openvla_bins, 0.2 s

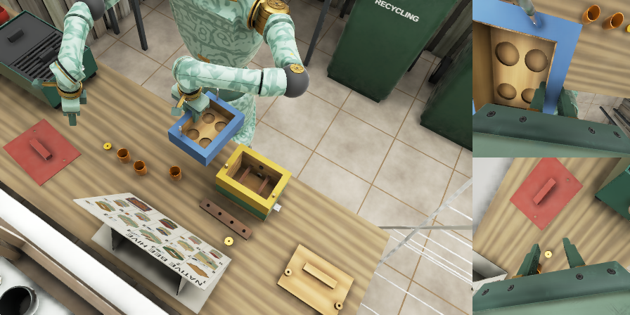R -536 -137 1159, -31 50 81, -26 -86 43, 46. L -143 -135 1142, -7 45 89, -80 -56 22, 22. Base. Camera 1175, 7 -46 -88

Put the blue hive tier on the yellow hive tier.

128 128 128 128 128 128 106 147 150 118 130 107 86 0 128 128 128
